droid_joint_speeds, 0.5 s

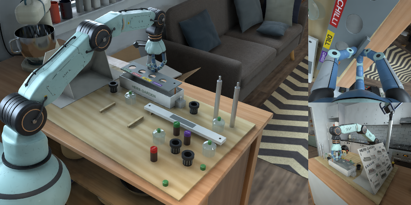R joints 3 50 43 1 79 -1, 662 -36 123, 2 0 -100, 100 -4 2, 3, tips 0 -15 146, 3 5 145, -7 5 143. Torso joints 280. Base. Camera -524 -929 889, 67 51 -54, 60 -80 0

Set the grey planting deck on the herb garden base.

[0.00, 0.02, 0.10, -0.01, -0.13, -0.03, 0.83, 0.000, 0.000, 0.000, 0.000, 0.000, 0.000, 0.000, 0.000, 0.000, 0.000, 0.000, 0.000, 0.000]
